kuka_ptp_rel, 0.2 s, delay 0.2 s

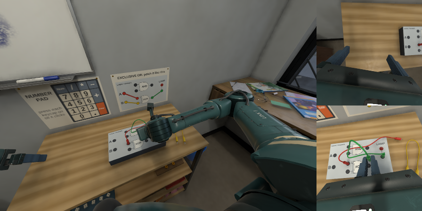R joints 79 42 -93 132 32 -89 87, 448 -120 904, 70 0 -72, 7 -100 7, 11. L joints 114 81 -111 129 -103 65 -144, 431 296 960, 48 -13 -87, -27 -96 0, 110. Torso joints 345. Base. Camera 110 -34 1290, 75 -32 -58, -39 -92 0

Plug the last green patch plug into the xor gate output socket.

R: PTP_REL {A1 -1.19, A2 -0.18, A3 -0.83, A4 -0.43, A5 -2.01, A6 0.55, A7 0.71}
R: GRIP(0.0)
